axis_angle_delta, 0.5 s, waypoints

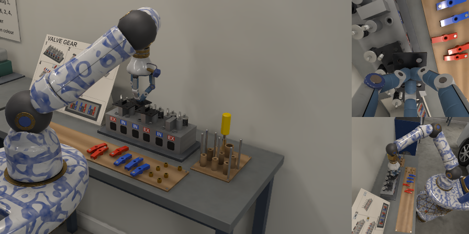R 520 -7 177, 0 1 -100, -66 75 0, 0, tips 0 -6 146, 6 3 146, -9 5 146. Base. Camera -567 -798 737, 78 46 -43, 52 -85 4

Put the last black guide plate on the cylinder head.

position: 3.2 -10.6 -0.2; rotation: -0.04 0.00 1.00 17.6; gripper: 2.0; thumb: 0.0 1.9 -1.2; index: -2.4 -1.3 -2.0; middle: 2.6 -1.5 -2.0
base: 0.0 0.0 0.0
